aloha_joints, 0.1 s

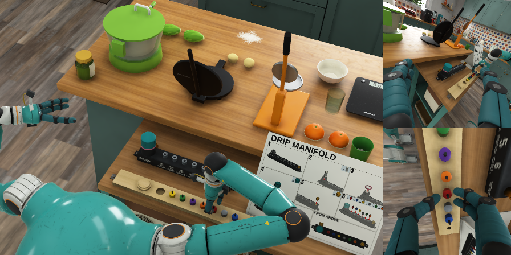R joints 106 91 -63 137 -84 86 -108, 401 -235 850, 10 1 -99, 99 0 10, 25, tips 0 -22 145, 12 20 146, -12 20 146. L joints 33 49 59 133 -72 80 -81, 406 301 1054, 65 -75 -14, -68 -65 33, 126, tips 0 75 145, 12 -74 147, -12 -74 147. Torso joints 334. Base. Camera -696 -577 2365, 66 26 -71, 40 -92 3
[0.582, 0.847, 1.029, 2.324, -1.250, 1.398, -1.417, 1.00, 0.000, 0.075, 0.145, 0.012, -0.074, 0.147, -0.012, -0.074, 0.147, 1.847, 1.585, -1.107, 2.385, -1.460, 1.495, -1.881, 0.19, 0.000, -0.022, 0.145, 0.012, 0.020, 0.146, -0.012, 0.020, 0.146, 0.334, 0.000, 0.000, 0.000]

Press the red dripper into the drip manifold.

[0.582, 0.847, 1.030, 2.324, -1.250, 1.398, -1.417, 1.00, 0.000, 0.075, 0.145, 0.012, -0.074, 0.147, -0.012, -0.074, 0.147, 1.813, 1.581, -1.121, 2.393, -1.502, 1.470, -1.875, 0.16, 0.000, -0.019, 0.145, 0.012, 0.016, 0.146, -0.012, 0.016, 0.146, 0.334, 0.000, 0.000, 0.000]
